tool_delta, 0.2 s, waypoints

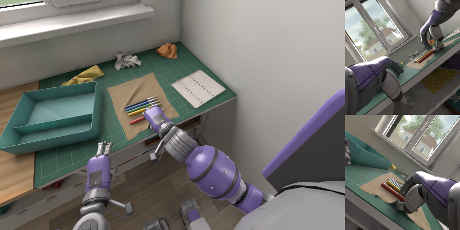R -92 468 282, -28 87 42, -48 -50 72, 20, tips 16 31 123, 23 65 125, 6 66 125, -10 40 65. L -223 488 139, -17 79 59, 21 61 -76, 79, tips 15 0 125, 23 -94 126, 6 -94 125, -10 -40 66. Base. Head -23 56. Camera 498, 0 83 55, 100 0 0

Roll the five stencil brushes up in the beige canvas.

R500500500500500500506t499496501i501502501m501501500r500500501 L500500500500500500499t500500500i500500500m500500500r500500500 B500500500
